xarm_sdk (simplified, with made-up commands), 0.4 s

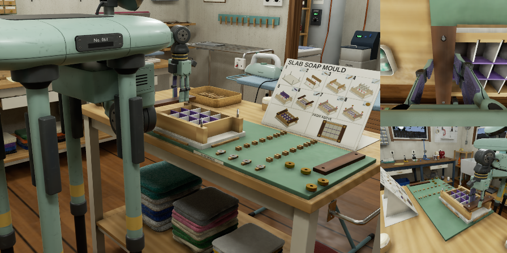R 637 199 965, 1 1 -100, -10 -100 -1, 43. Base. Camera -531 -917 1354, 71 64 -31, 67 -74 1
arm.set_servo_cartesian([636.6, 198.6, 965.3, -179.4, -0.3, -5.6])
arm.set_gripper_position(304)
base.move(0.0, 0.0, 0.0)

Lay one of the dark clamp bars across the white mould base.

arm.set_servo_cartesian([636.7, 198.5, 958.1, -179.4, -0.3, -5.6])
arm.set_gripper_position(232)
base.move(-0.1, -0.1, 0.0)
